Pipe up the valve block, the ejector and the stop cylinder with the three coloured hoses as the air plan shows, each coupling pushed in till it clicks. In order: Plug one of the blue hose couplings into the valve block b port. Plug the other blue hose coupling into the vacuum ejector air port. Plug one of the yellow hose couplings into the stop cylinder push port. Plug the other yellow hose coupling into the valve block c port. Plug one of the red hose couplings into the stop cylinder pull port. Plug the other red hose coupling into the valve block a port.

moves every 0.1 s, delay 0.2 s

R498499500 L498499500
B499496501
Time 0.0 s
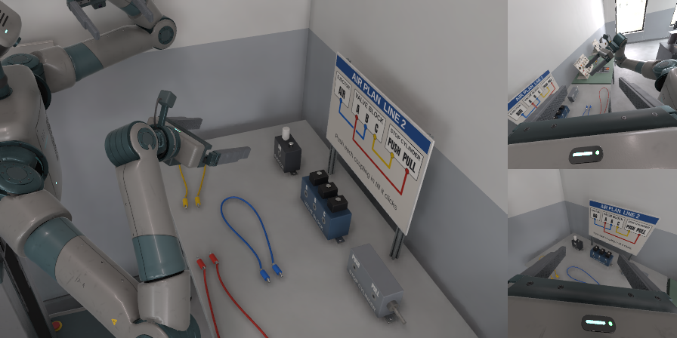C538 R481656476552545572578510438128e460688373 L422620536559531426421506439128e420662627

B498487502
R499499499 B496474504
B494461506
B492449508
B491440509
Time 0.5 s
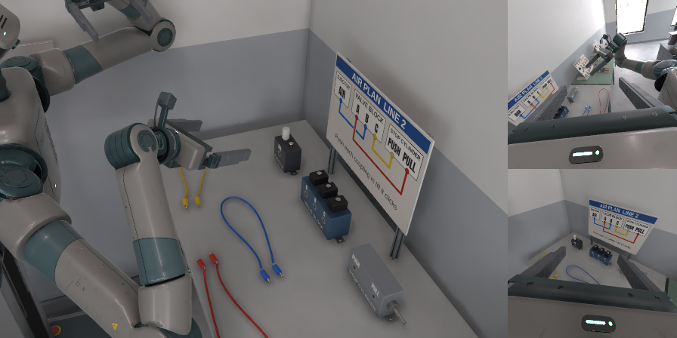C538 R482656472552546572578509438128e462688368 L422620532560530426421505439128e419662622

B490435510
B490434511
L499500502 B490435511
B491439510
B492445509
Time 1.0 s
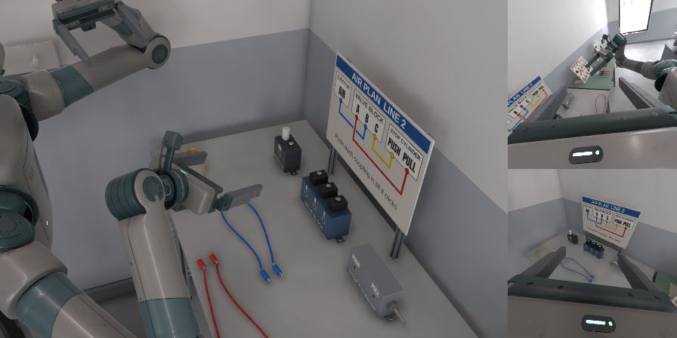C538 R488656443549545574580510441128e470688342 L425620501562531428423506436128e419662595

B494455507
B495467505
B497480503
hold
hold
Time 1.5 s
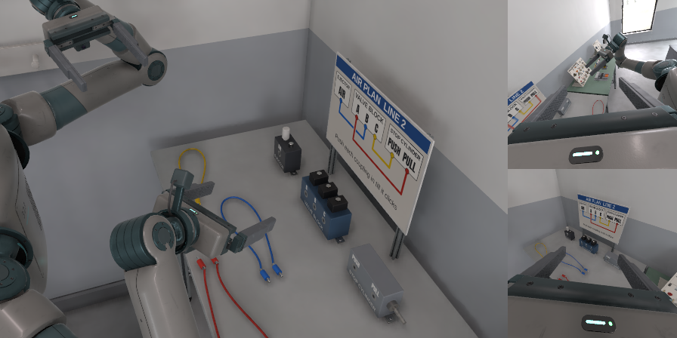C538 R493656423547545576582510443128e478688321 L429620478564531430425506434128e420663571

hold
hold
hold
hold
hold
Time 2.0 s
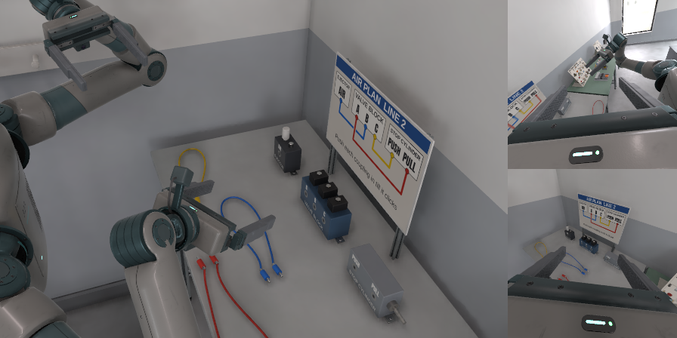C538 R492656424547546576582509443128e479688319 L428620480564531430425506434128e420662569

hold
hold
hold
L503500500
L512502500501501502500e501512500
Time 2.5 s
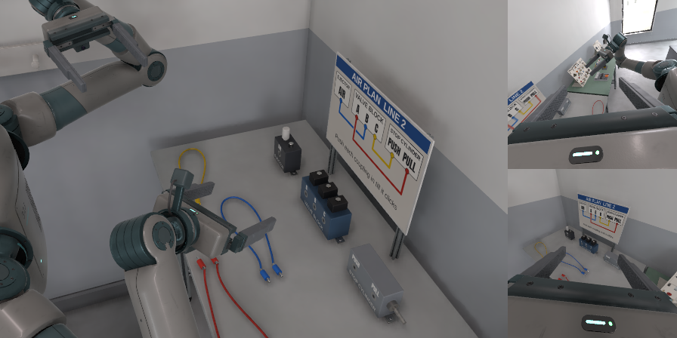C538 R493656423547546576582510443128e479688319 L429620479564531430425506434128e420662569

L525506500502502503500e501519499
L540512501503503505500e500526499
L556521503503503507500e500534497
L571533504504503508500e499541496
L584550506506502509500e497548496
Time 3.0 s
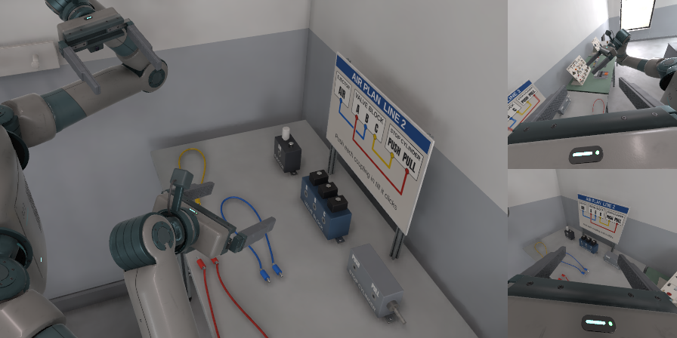C538 R492656423547545576582510443128e479688319 L437623479561535429423504436128e421666569

L593571507508502509500e495553494
L598595509510502510500e491557494
L596618511512502511500e488560493
L587639513514502511500e484560493
L572654515516503511500e482557492
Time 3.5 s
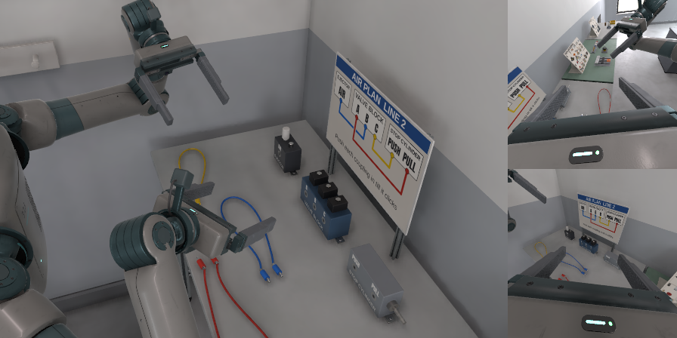C538 R493656423547546576582510443128e479688319 L473648482552550431420499440128e420685567

L553661516517505510500e480553492
L534660516518506510500e480548491
L517650516517507509500e481542492
L504631514515507508500
L497605512512506506500
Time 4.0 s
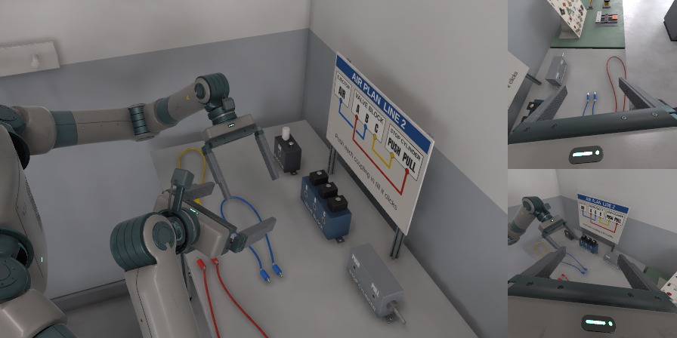C538 R493656423547546576582510443128e479687319 L499709488538571441416499446128e413707564

L493575509509504504500
L494543506506502502500
hold
L498505502
hold
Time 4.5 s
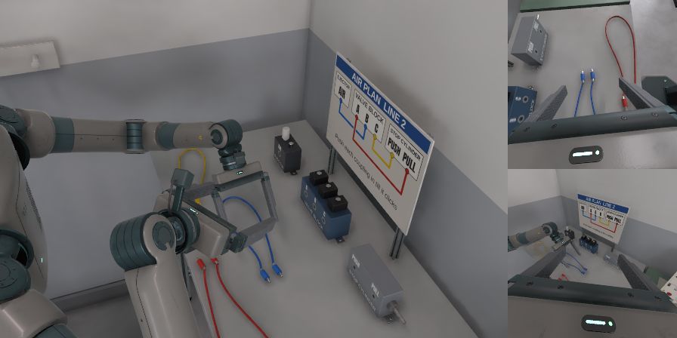C538 R493656423547546576582510443128e479688319 L498745491528581449412500452128e407718561

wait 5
L498498500
hold
hold
hold
L500506496500501500460
L503514491500501500460
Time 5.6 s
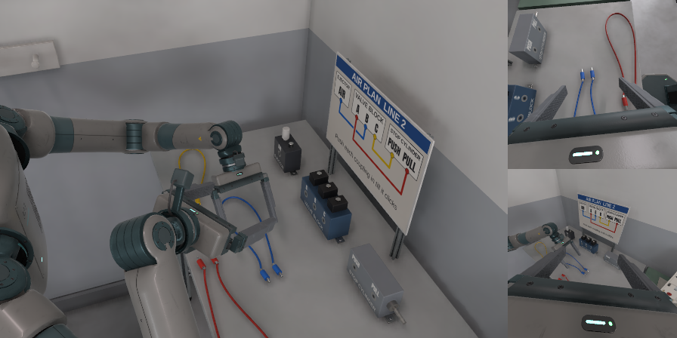C538 R493656423547545576582510444128e479688319 L498746492528582449412500452128e407718561

L506524485500500500460
L509530482500500500460
L509530482500500500460
L507526484500500500480
L505519488
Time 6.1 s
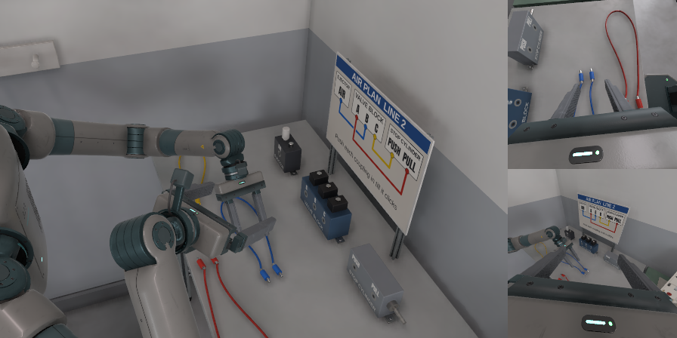C538 R493656423547546576582510443128e479688319 L500753487527582449412500452037e409722557

L503513492
hold
L500503498
hold
hold
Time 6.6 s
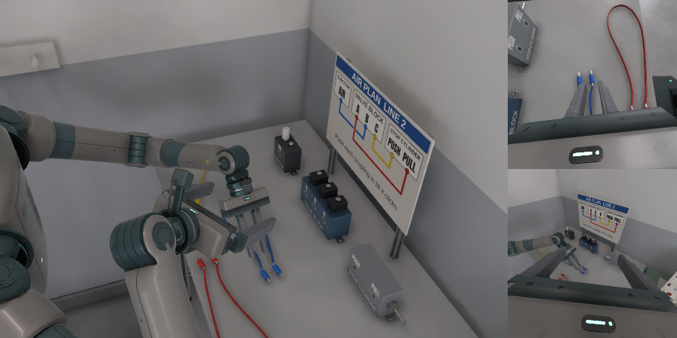C538 R493656423547545576582510443128e479688319 L502760483527582449412499452028e410725554

hold
L502509495500500499500
L506519490
L508528486
L508529486
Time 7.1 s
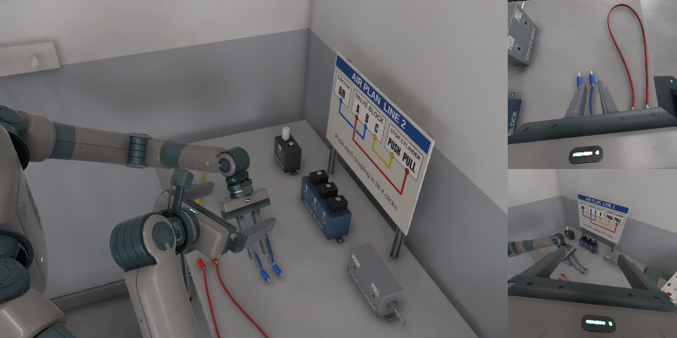C538 R493656423547545576582510443128e479688319 L503762482528582449412500452028e410725553

L507525487
L505521489
L503513493
hold
hold
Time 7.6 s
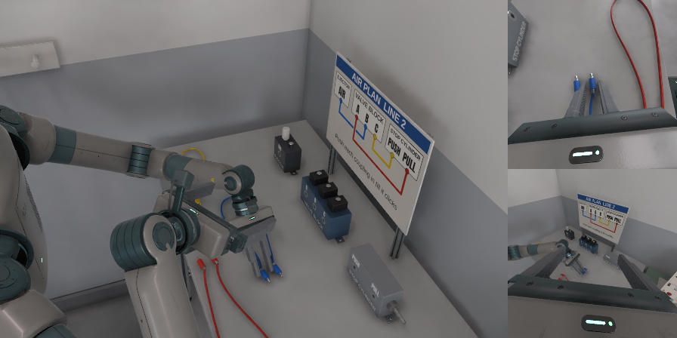C538 R493656423547546576582510443128e479688319 L507773477527582449412500452028e411729547

hold
hold
L499503499500500500472
hold
hold
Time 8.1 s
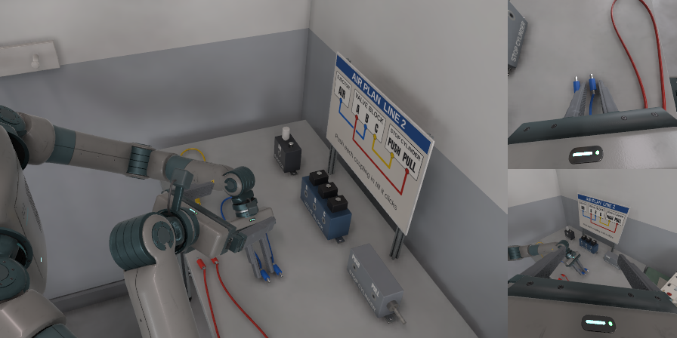C538 R492656423547545576582510444128e479688319 L507773476528581449412500452028e412730547

hold
L500495501500498500500
L501481503500494501500
L504468509499489501500
L506459516499483502500
L508463521498480502500
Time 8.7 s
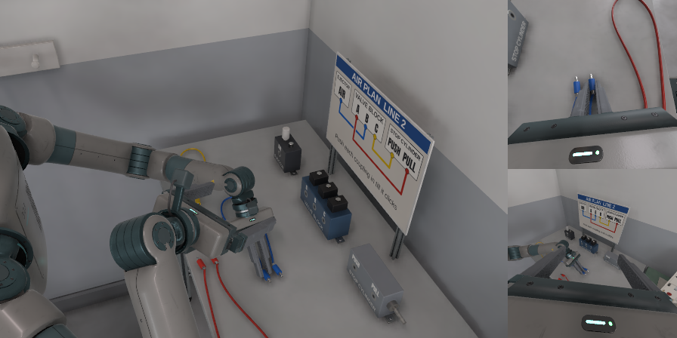C538 R493656423547546576582510443128e479688319 L507772476528581449413500451015e412730547

L509471524497477503500
L511480526497477503500
L512487528496476502500
L513490529496476502500
L512493529496476502500e494505500
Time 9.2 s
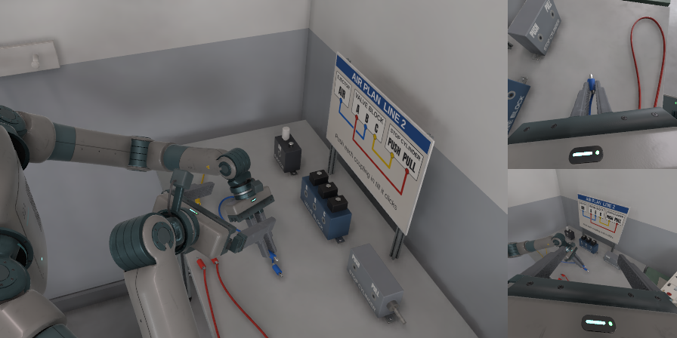C538 R492656423547545576582510444128e479688319 L511759484538581456430495429015e411726551

L512494529497476502500
L511496530497477501500
L511497531497476501500
L511498532497476501500
L511500533496476501500
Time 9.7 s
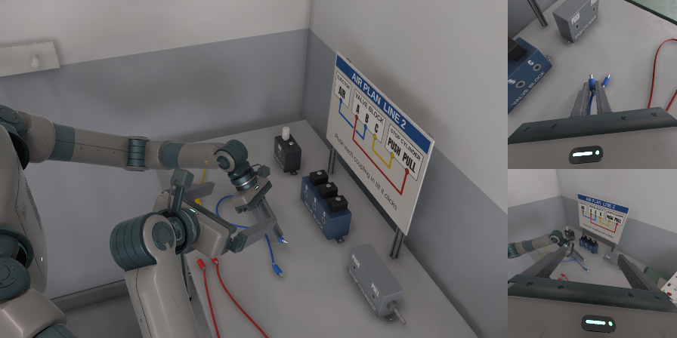C538 R493656423547545576582510444128e479688319 L516756496549581467457489410015e409727552

L511501533496476500500
L510503534496477500500
L510503534497476500500
L510504535497476500500
L510506534497476499500
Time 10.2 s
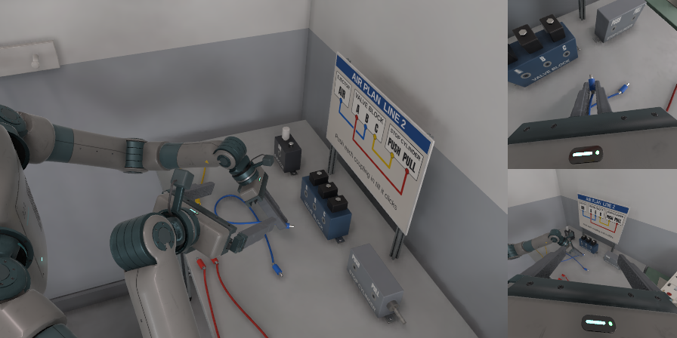C538 R493656423547545576582510444128e479688319 L521756509557580480489483402015e407729552

L512507534496477499500
L517509533496477498500
L520509529497480499500
L520510522498485499500
L516507513499490499500
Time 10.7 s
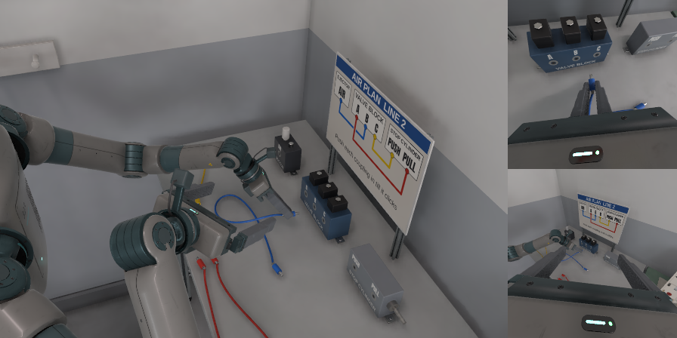C538 R493656423547545576582510443128e479688319 L526759523561579495521478405015e407732549

L509504506500495499500
hold
hold
hold
hold
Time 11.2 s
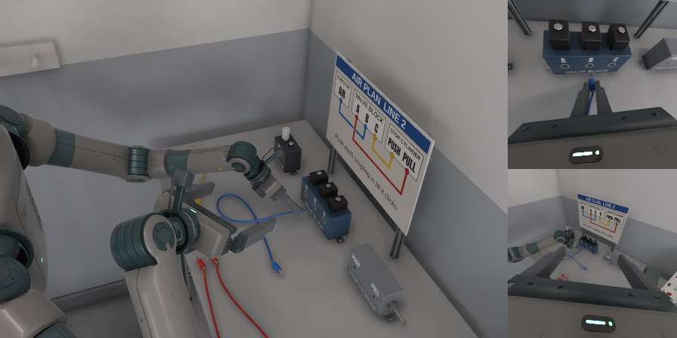C538 R493656423547545576582510443128e479688319 L532762528562578503534476409015e410732545

L506499503
L512499506
L516499507
L514499507
L512499506
L511498505
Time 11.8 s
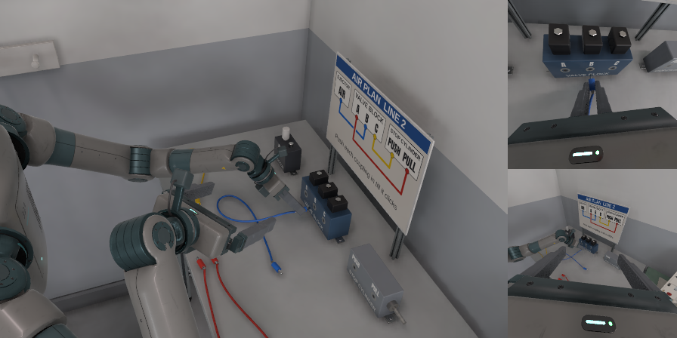C538 R493656423547545576582510443128e479688319 L535762530562578503534476409015e412731545

L511499505
L511499505500499500500
L513499506
L513499506
L512499506
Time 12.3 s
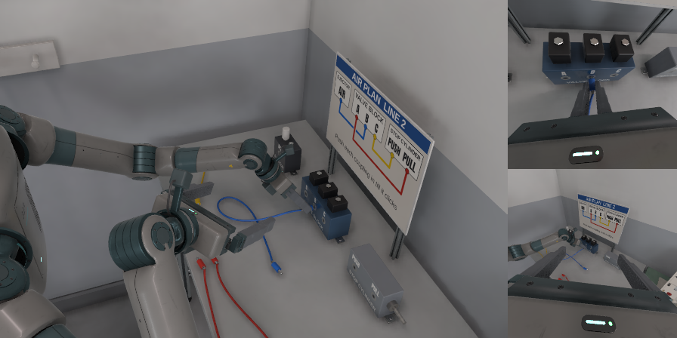C538 R492656423547545576582510444128e479688319 L540762532562579502534476409015e417727543

hold
hold
hold
L502499502
L498499501
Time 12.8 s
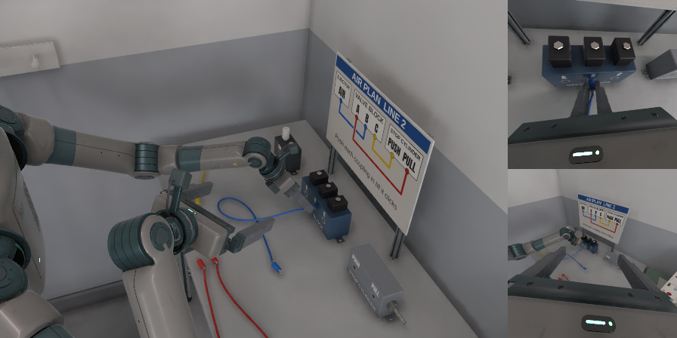C538 R492656423547545576582510444128e479688319 L541762532561580502534476409015e418726542

L497499500
hold
L498499500
hold
hold
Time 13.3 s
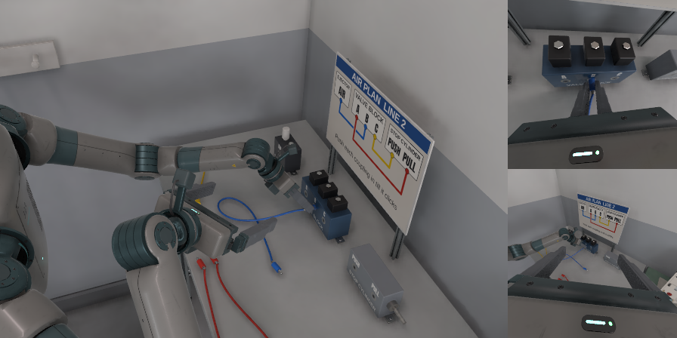C538 R493656423547546576582510443128e479688319 L541762532562579503534476409015e417727543

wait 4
L497499500
hold
hold
L497499500500500500514
hold
hold
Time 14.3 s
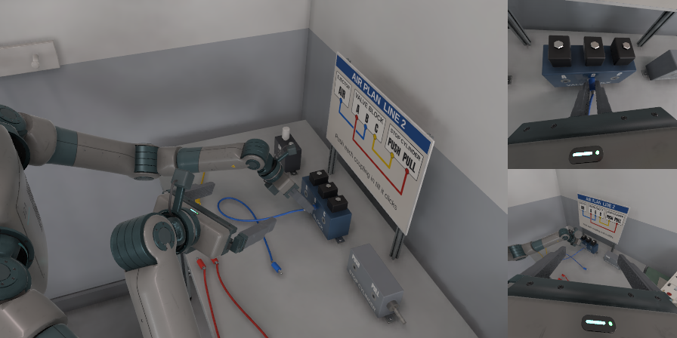C538 R493656423547546576582510443128e479688319 L541762532562578503534476409015e416728543

hold
hold
hold
hold
hold
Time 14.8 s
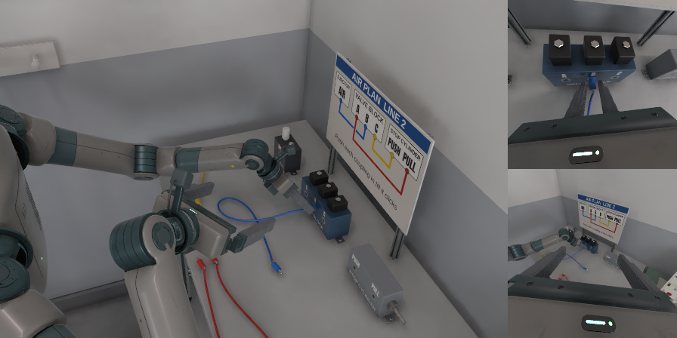C538 R493656423547545576582510444128e479688319 L541762532562578503534476409029e416728543

L499498501
L500499501
hold
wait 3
L493487501501504501500
L488476501502509501500
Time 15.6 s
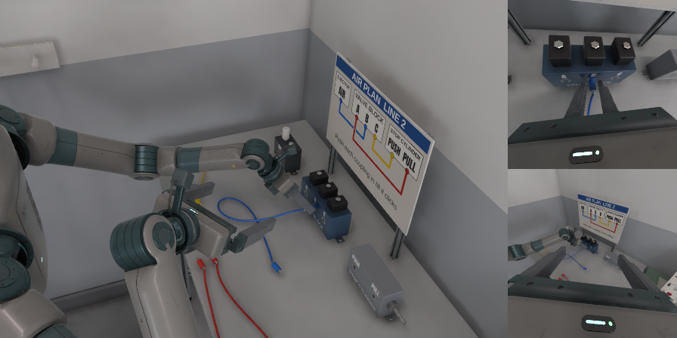C538 R493656423547545576582510444128e479688319 L541762532562578503534476409029e417728543

L483467497503515501500
L480468491503519501500
L479475484503522501500
L480482478503524501500
L481490474503524500500
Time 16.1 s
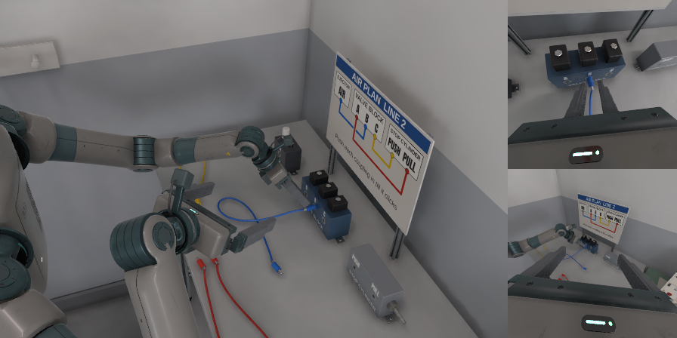C538 R493656423547545576582510444128e479688319 L536753530561579496520480404029e415724548

L481494472504524500500e497498505
L481497471504524500500
L481498470504524500500
L481498470504524499500
L481499471503524499500
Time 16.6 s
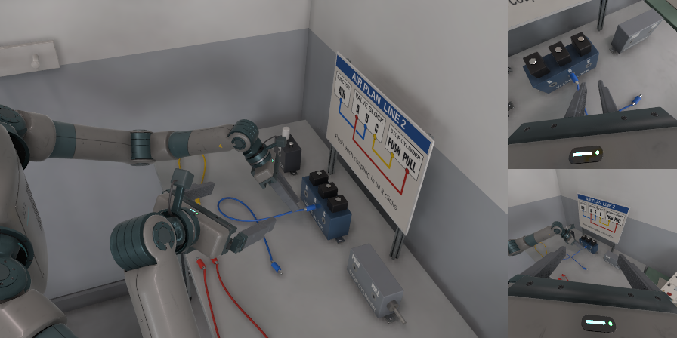C538 R493656423547545576582510444128e479688319 L528750519556580479484486402029e412722553

L481501471503524499500
L481504471503524499500
L481506471504524498500
L480508472503524498500
L480511471503524498500
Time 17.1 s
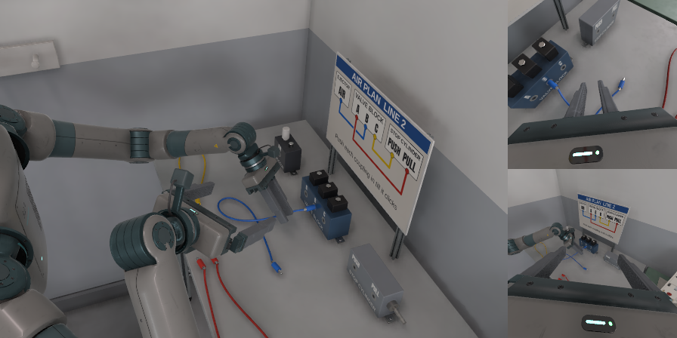C538 R493656423547545576582510444128e479688319 L522751508549581467455491411029e411722555

L480514472503524498500
L480518471503524497500
L480521472503524497500
L483520476502521498500
L486517481501516498500
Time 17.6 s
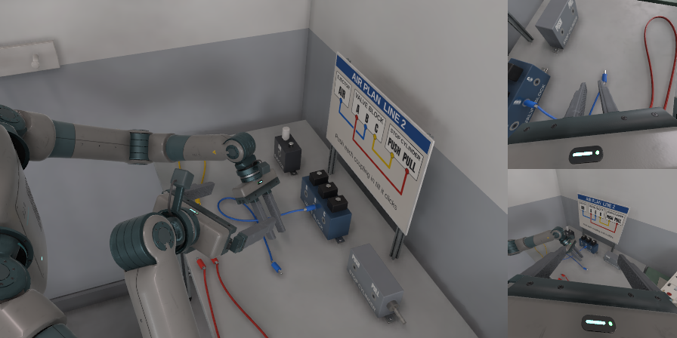C538 R493656423547545576582510443128e479688319 L514756496539581456428497431029e411723554

L491510489501510499500
hold
hold
hold
hold
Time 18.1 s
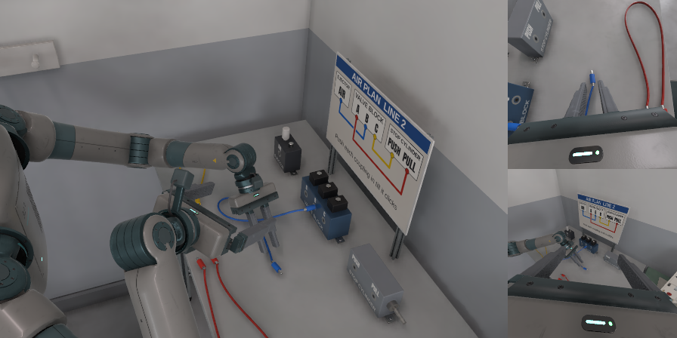C538 R493656423547545576582510444128e479688319 L510762490532581451416500445029e411725552

L502508495499501500500
L505516489499502499500
L507523485
L508523484
L506521487500501500500
L505517489
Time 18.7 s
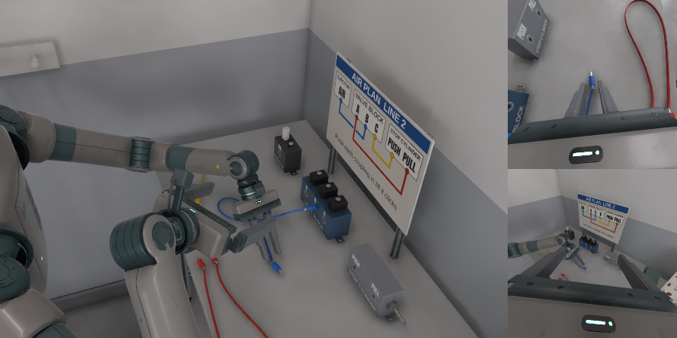C538 R493656423547546576582510443128e479688319 L512767486531581450415500447029e412726550

L503511494
L501505497
hold
hold
L499499500500500499472
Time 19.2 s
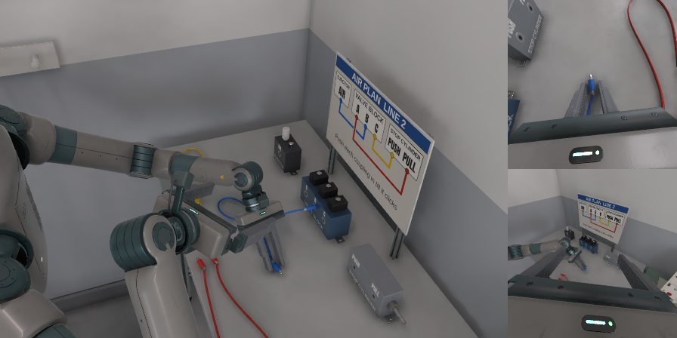C538 R493656423547545576582510444128e479688319 L514773483531581450415500447029e414728545

hold
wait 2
L499497501500499500500
L499485504500496501500e500499501
L499471508500491501500
L499456517499485501500
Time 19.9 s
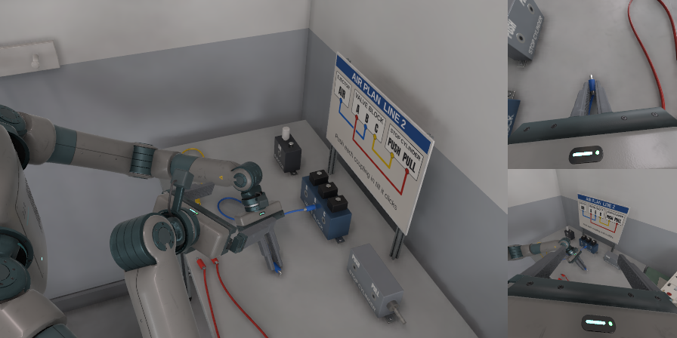C538 R493656423547545576582510444128e479688319 L514773483531581450415500447015e414729546

L499449527499480500500
L498450537499477500500
L498455543499476501500
L498460548499476501500
L498463550499476501500
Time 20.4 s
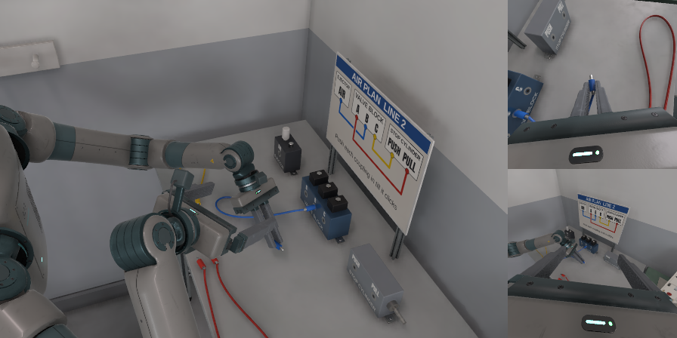C538 R493656423547545576582510444128e479688319 L514754494543581459433499426015e410724553

L498464550498476500500
L497464551499475500500
L497465551499475500500
L496466553499475500500e493489514
L495472557499475500500
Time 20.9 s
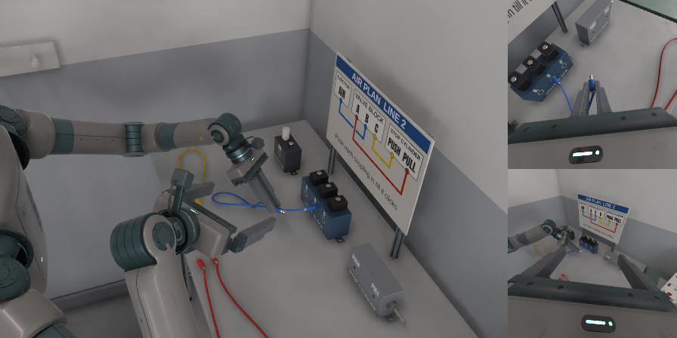C538 R493656423547545576582510444128e479688319 L514739514554580475462497408015e405719562

L494478561499476500500
L492489566499477500500
L490500569499478500500
L488514570499481500500
L487524567500484500500
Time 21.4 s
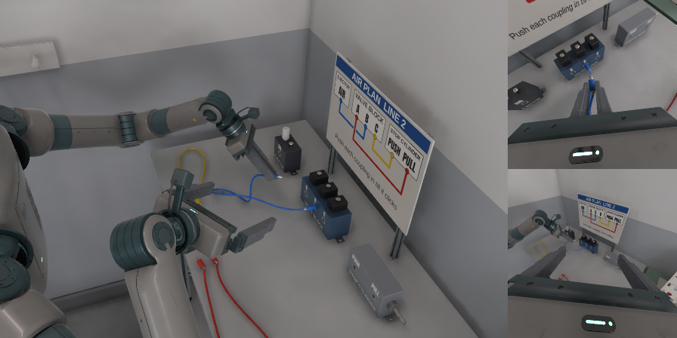C538 R493656423547545576582510444128e479688319 L511732539560580492494495400015e399716568

L486532565500487500500
L486534563500489500500
L486536562500489500500
L486536562500489500500
L486536562500489500500
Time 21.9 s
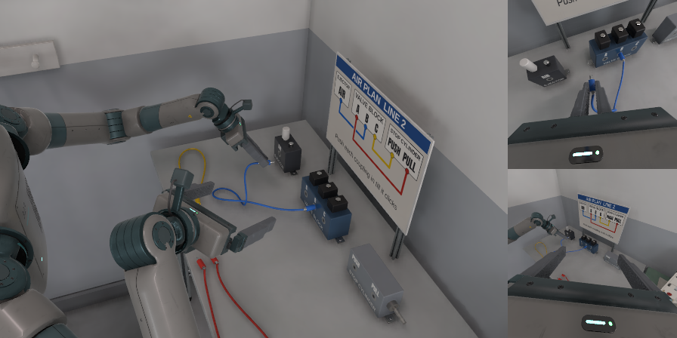C538 R493656423547545576582510444128e479688319 L507742563560580502512494401015e389718573

L488536561500489500500
L494533555500489499500
L502529547500489499500
L509523533501490499500
L513516520501492500500
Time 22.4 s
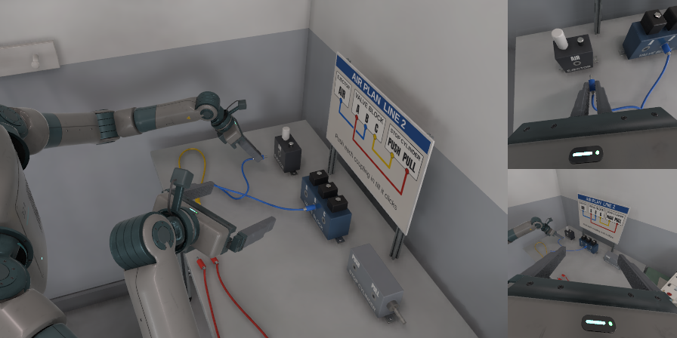C538 R492656423547546576582510444128e479688319 L503757587559580510527492404015e380720575

L511508509501495500500
hold
hold
hold
hold
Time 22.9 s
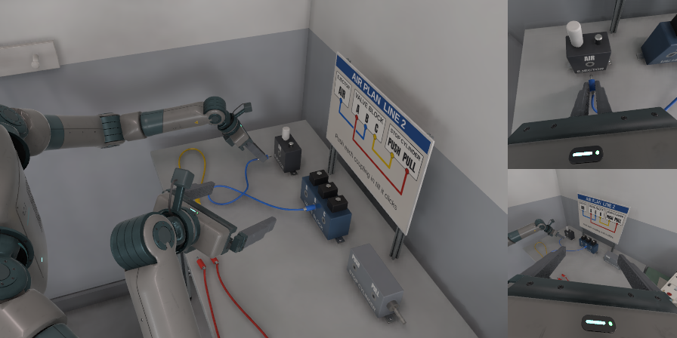C538 R493656423547546576582510443128e479688319 L507763594558580516535493407015e383721573

hold
hold
hold
L500499499
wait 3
L507497502
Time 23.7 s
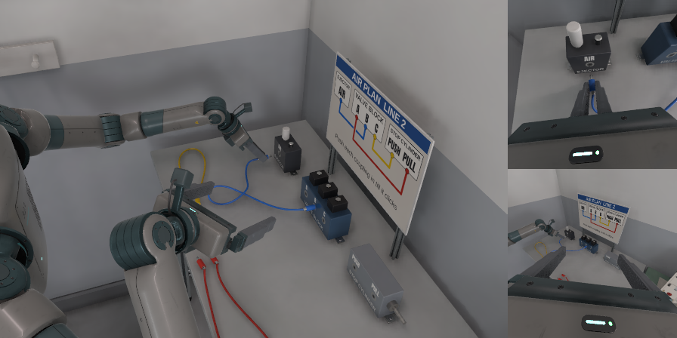C538 R492656423547546576582510443128e479688319 L507763594558580516535493407015e384721573

L514496505501499500500
L517496506
L516497505
L514498505
L512498505
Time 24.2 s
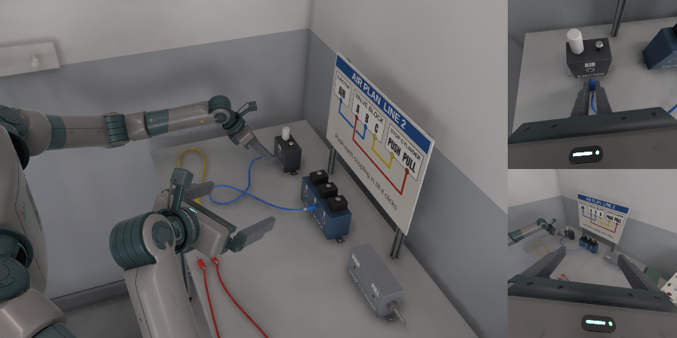C538 R493656423547546576582510443128e479688319 L511762595558580516536493407015e388720572

L512499505
L512498504
L513499505
L513499505
L512499505
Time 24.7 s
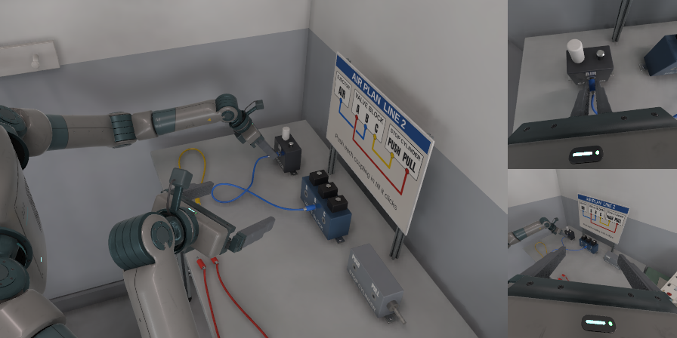C538 R492656423547545576582510444128e479688319 L516762597557581516536494407015e394719570

hold
hold
hold
L502499502
L498499500
L497499500
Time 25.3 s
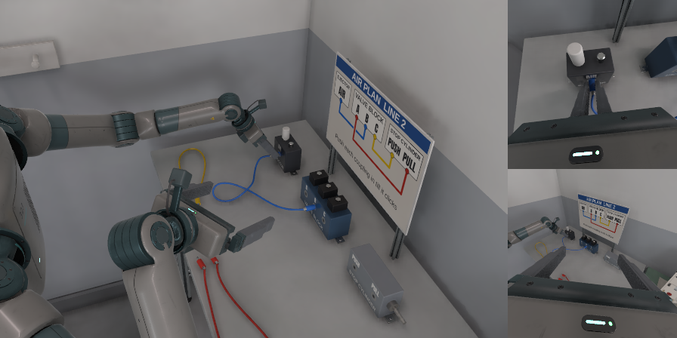C538 R492656423547545576582510444128e479688319 L517762598556581516536494407015e397717569

hold
hold
hold
L499498499
hold
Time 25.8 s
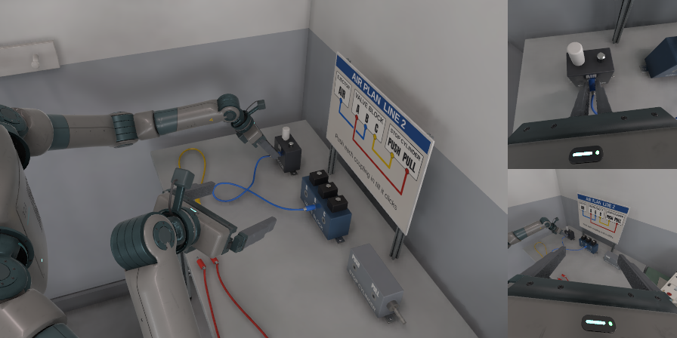C538 R493656423547546576582510443128e479688319 L517762598558580517536494407015e395718570

hold
hold
L497498500
hold
hold
L497498500500500500514
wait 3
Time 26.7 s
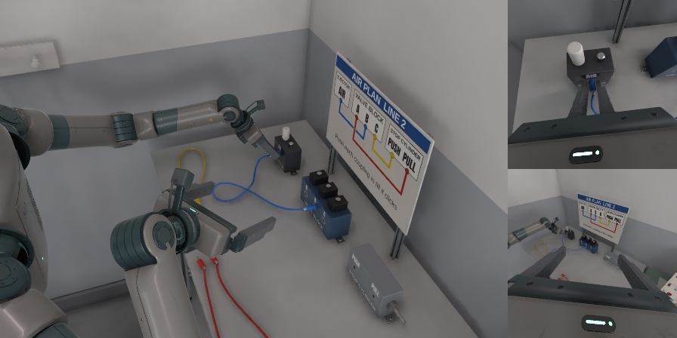C538 R493656423547546576582510443128e479688319 L517762598558580517536494407029e394718570

hold
hold
hold
hold
hold
hold
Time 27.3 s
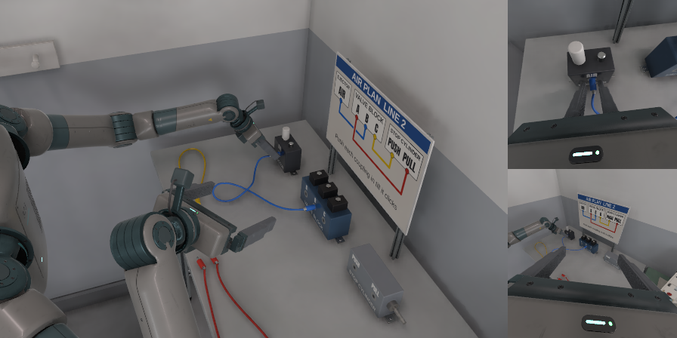C538 R493656423547546576582510444128e479688319 L516762598558580517536494407029e394718570

hold
hold
L500499499
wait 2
L494486498500505500500e498498502
L489473496500510500500
L480464492500516501500
L473465488500520501500
L467474483501524501500
